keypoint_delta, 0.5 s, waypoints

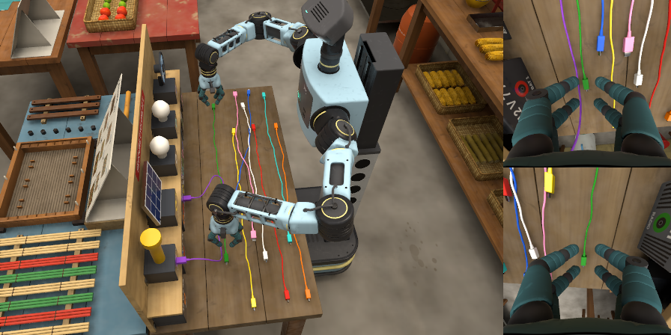R -167 1130 1239, 0 100 -1, -98 0 -22, 21, tips 19 -19 131, 19 19 131, -19 19 131, -19 -19 131. L -82 1133 602, 0 100 0, 100 0 -3, 21, tips 19 19 131, 19 -19 131, -19 -19 131, -19 18 131. Base. Camera 1229, 0 79 62, 100 0 0

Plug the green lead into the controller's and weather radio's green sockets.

R502529522506499495495500508t500500500i500500500m500500500r500499500 L491526500504501509496500492i500499500m500500500r500500500 B500500500
